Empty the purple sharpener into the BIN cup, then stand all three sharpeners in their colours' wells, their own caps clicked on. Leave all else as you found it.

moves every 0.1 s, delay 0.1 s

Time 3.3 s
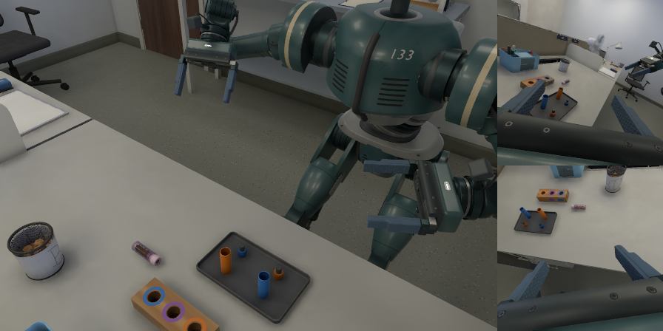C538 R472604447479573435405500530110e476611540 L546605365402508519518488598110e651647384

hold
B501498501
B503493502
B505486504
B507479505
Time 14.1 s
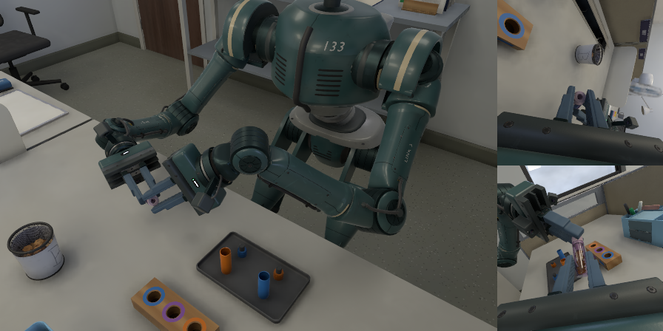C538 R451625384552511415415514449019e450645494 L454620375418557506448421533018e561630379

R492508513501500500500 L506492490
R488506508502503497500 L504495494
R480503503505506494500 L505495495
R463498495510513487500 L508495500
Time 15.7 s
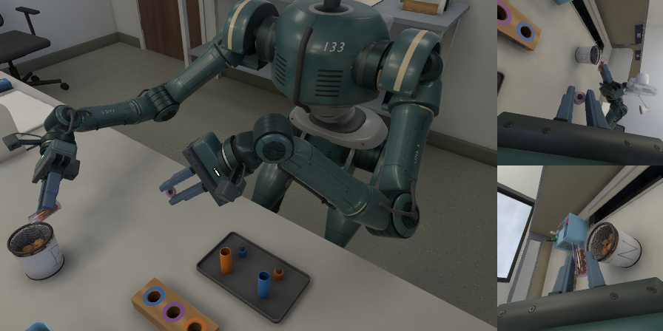C538 R401629380509533406434573519019e437630490 L462614374417556504448421532018e566629376

R498500500504505490500
R497499499507509481500
R497498499510513474500
R497498498512515471500
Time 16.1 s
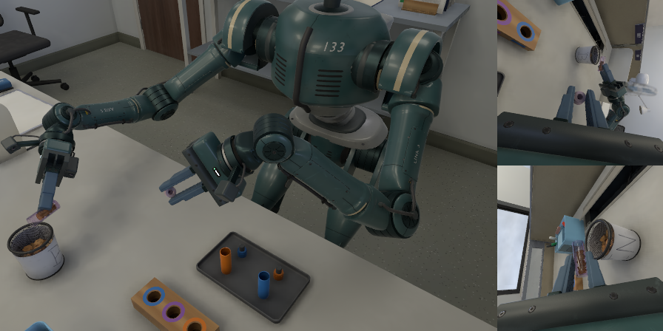C538 R400629379507538408452583531019e437629490 L462614374417556504448421532018e566629376

R498498498512516469500
R499498497512517469500
R500499496512518469500
R500499496512519470500
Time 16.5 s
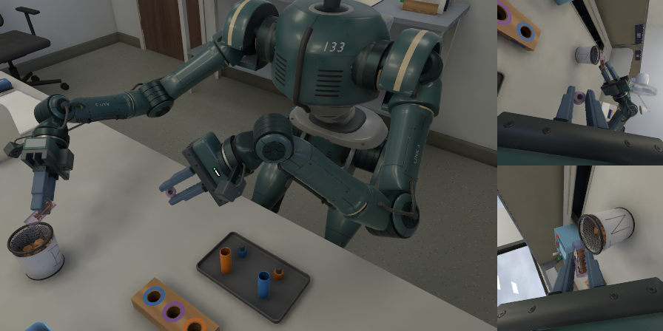C538 R399628378506550414501586551019e435624486 L462614374417556504448421532018e566629376

R500499495512520470500
R499498495512521472500e502489482
R498497496511520474500
R498498497508515481500
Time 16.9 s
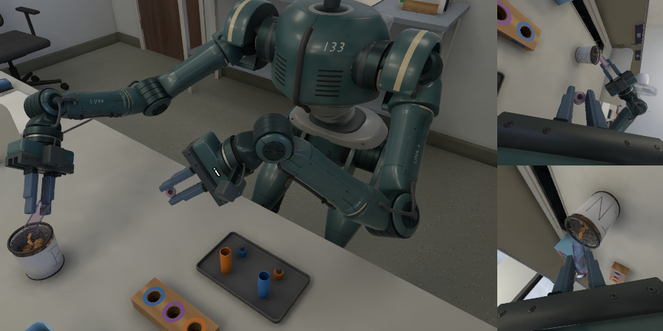C538 R399627376505562421551566555019e434619480 L462614374417556504448421532018e566629376

R499499498505510488500
R500500499502505494500
hold
hold
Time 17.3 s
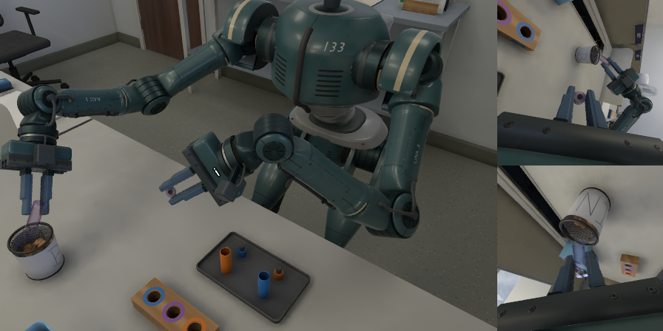C538 R399627376506565425568553551019e435616476 L462614374417556504448421532018e566629376

R500499500498497504500
R500498502496492510500
R500496504493486518500
R501495505489481526500
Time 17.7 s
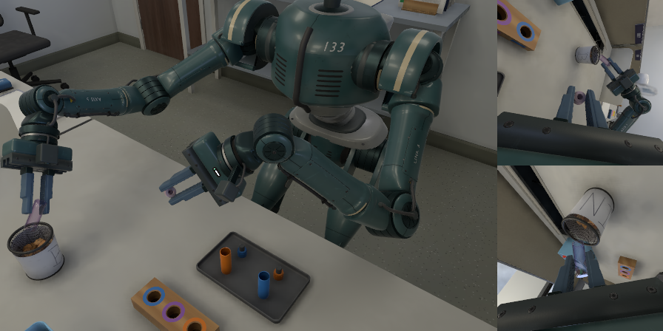C538 R399626376505563423558561554019e434617477 L462614374417556504448421532018e566629376

R501496505487478530500
R500497505487478533500
R500499504487479534500
R501502503487480535500
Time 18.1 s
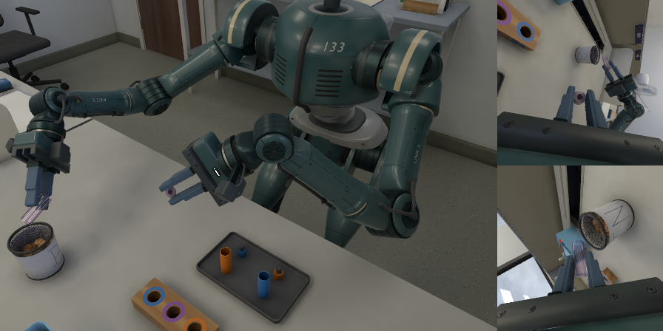C538 R399625378505551414506586552019e434622484 L462614374417556504448421532018e566629376

R504502503486480535500
R511501504485480535500
R525498504483479533500e511521513
R539495504482478531500e514523511
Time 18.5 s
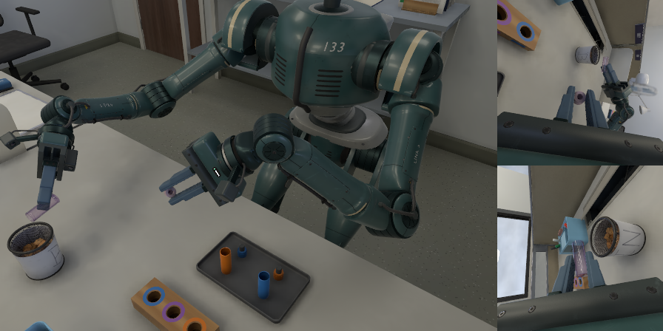C538 R402625380509537407450582528019e435627490 L462614374417556504448421532018e566629376

R551493504481477529500
R558494505481477528500
R559497506482478526500
R558500506484479524500
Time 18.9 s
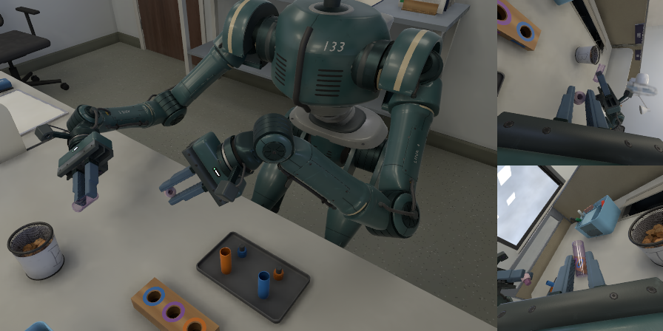C538 R425623381528519406417554486019e441637495 L462614374417556504448421532018e566629376

R553503505485480522500
R548505505486482520500
R535505504489486515500
R523503503493491510500
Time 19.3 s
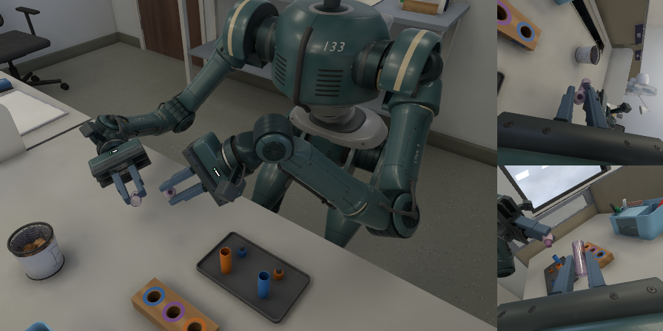C538 R446624383548512413413521455019e447643495 L462614374417556504448421532018e566629376

R511501501497496505500
hold
hold
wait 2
R499500500
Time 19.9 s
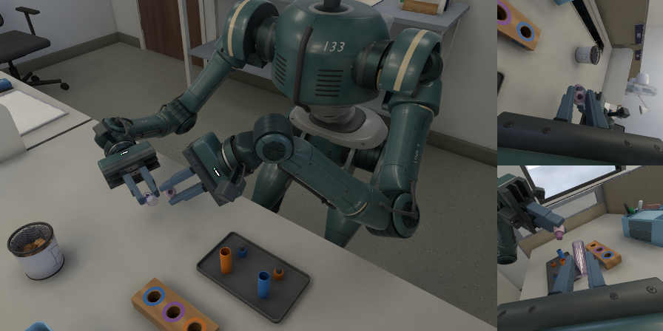C538 R450624383552512416415514449019e449644494 L462614374417556504448421532018e566629376

hold
R499500500
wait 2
L494503497
L487506493
L483508493
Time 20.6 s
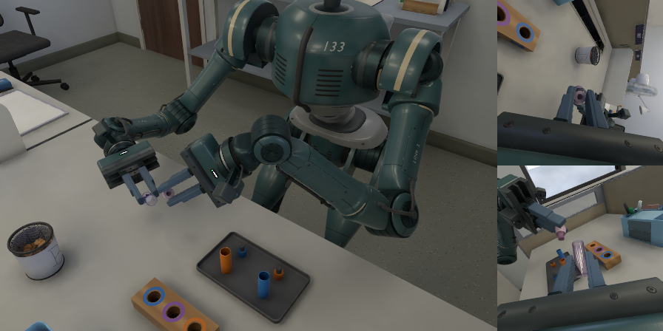C538 R450624383552512415415514450019e448644494 L461615373417556505448421532018e565629377

L483508494
L488507498
L494505503
L497504505498501498500
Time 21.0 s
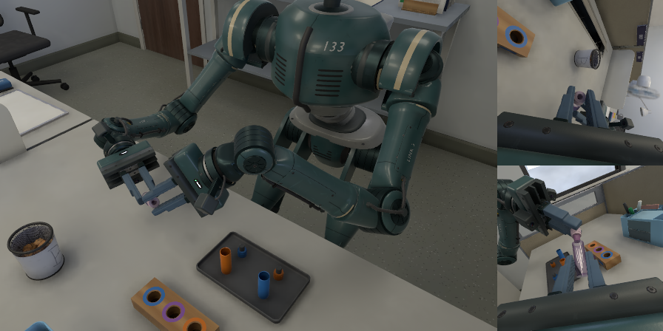C538 R450625383552512415415514450019e448644494 L455618372417556504448421532018e562628378

L497504505496502497500
L498504504495502496500
L499504503495502496500
L499503503
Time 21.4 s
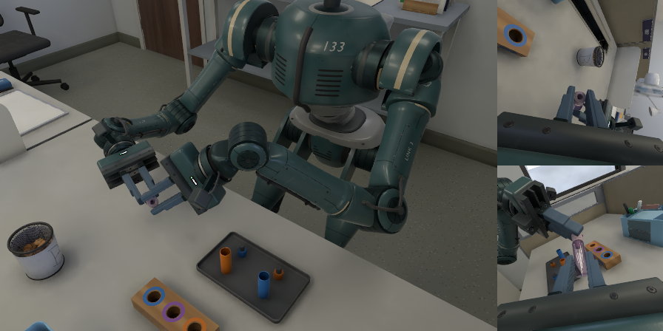C538 R450625383552512415415514450019e448644494 L454620374420560503445425538018e560628378

L499503503498501500500
L498501502497505505500
L497500501495509510500
L497500501494512513500
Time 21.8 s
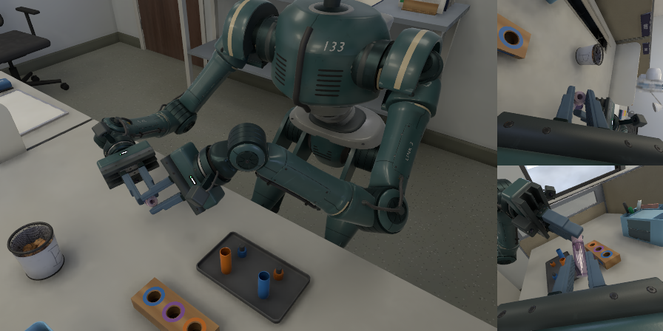C538 R450625384552513415415514450019e448644495 L453620375418557505451425544018e560628378

L498499501494512513500
R501498500499499500500 L499499502494512513500
L499498503495510512500
L500499503499502503500
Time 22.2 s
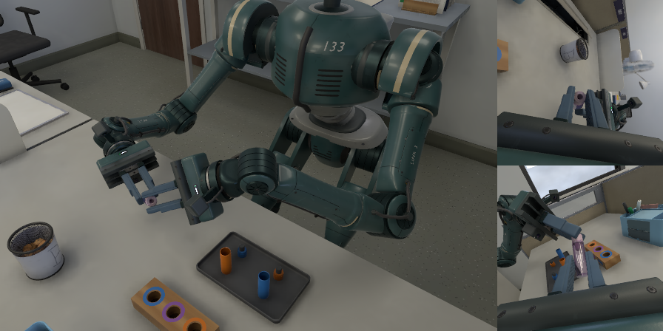C538 R450625384552513416415514450019e448644495 L453619375410541516474422557018e566632379

L500500503504494493500
L500500502506489488500
L499501501508488487500
L499501501509488488500
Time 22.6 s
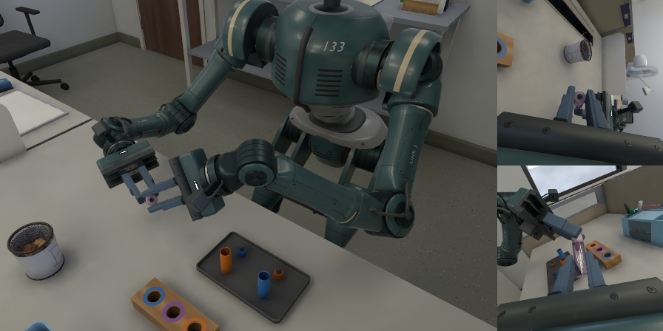C538 R450624384553512416415513449019e448644495 L453619375413549509462423551018e565631378

L499502500510488490500
L499503500509491495500
L500503501507496501500
L501503501
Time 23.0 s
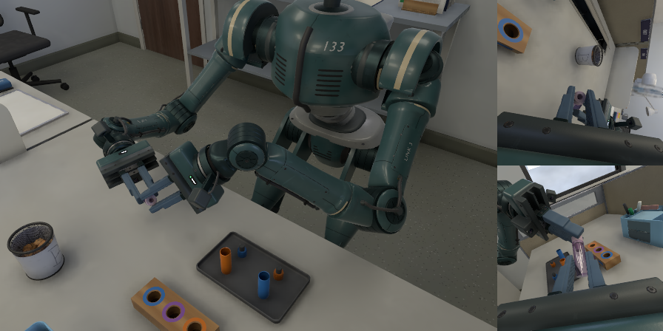C538 R450624384552512416415514449019e448644494 L453620375418558504447423534018e560628378

hold
hold
R501497498 L499503504
R503495497498500499500 L498505506501501499500
R504493496 L497507509502502499500
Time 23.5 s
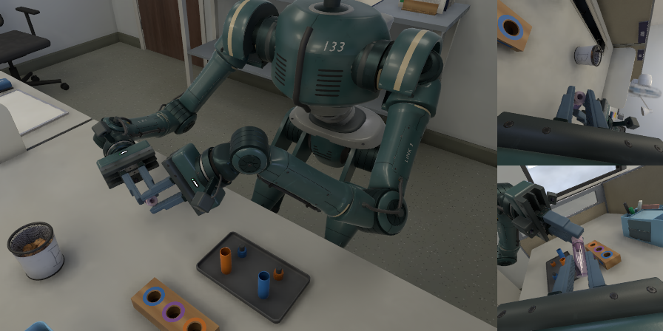C538 R450624384552513416415514449019e448643494 L453620375417556504448421533018e561630379

R505492494497499499500 L497508511502503498500
R505491493 L496509512
R505491493
L496510512
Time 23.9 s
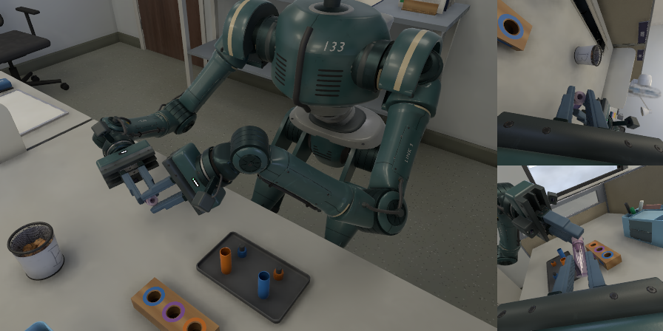C538 R450624383553513416415513448019e448643494 L453620375417556504448421532018e561630379

hold
hold
R504493495 L497507509
R502495497498500499500 L498505506501501499500
R501497498499500500500 L499503503500500500500
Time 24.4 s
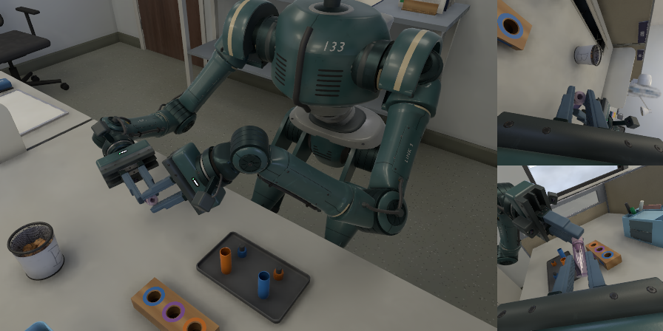C538 R450624384553512416416513448019e448643494 L453620375417556505448421532018e561630379

R500500499500500500500 L500501500
R499501500500500500500 L501500499500500500500
R499502501 L501500498
R498502501
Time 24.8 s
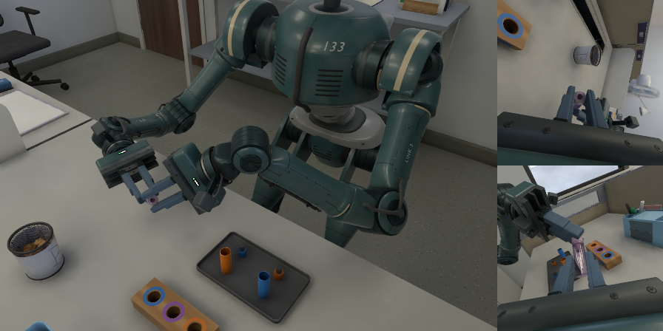C538 R450624384554513417416513447019e448643494 L453620376417555504449420532018e561630379

L501499498
hold
hold
R499501501501500500517
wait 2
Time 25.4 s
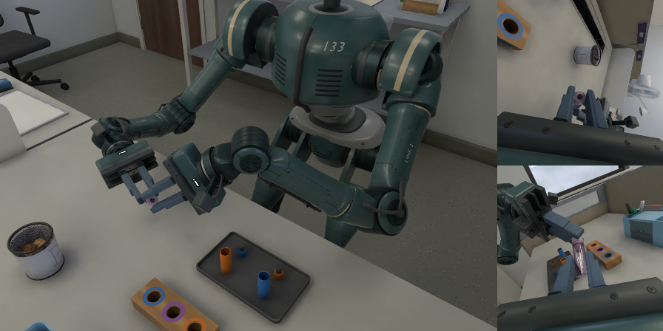C538 R450624384554513417416513447019e448643494 L453620375417555504449420532018e561630379

L500499500499500500500
hold
hold
R498500502 L501499498
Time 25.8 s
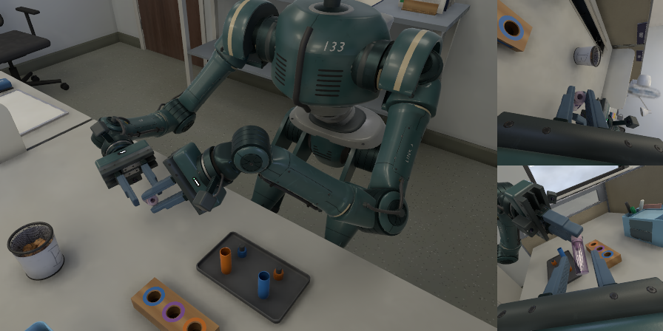C538 R450624384554513417416513448036e448643494 L454620375417555504449421533018e561630379

R496499506e501502504 L503498495
R494499510e500502506 L506497491
R492499512 L507496490
R499500511502501502500 L507497489498501500500
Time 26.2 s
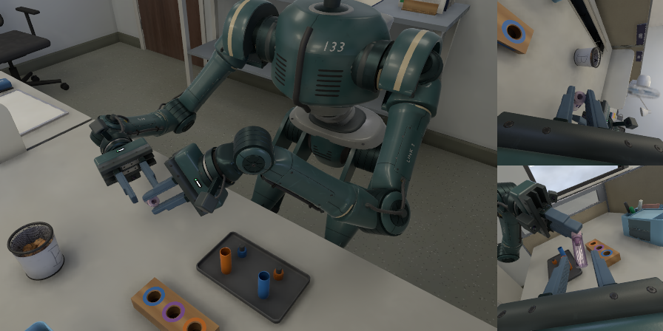C538 R448624386554513417416513448036e448643496 L455619373417555504449421533018e562630378

R514504507506503505500 L505500488493504499500
R530509502510504508500 L505503485487509498500
R542513499513505511500 L505504482482513498500
R549515495514505512500e498497494 L506506477479514498500
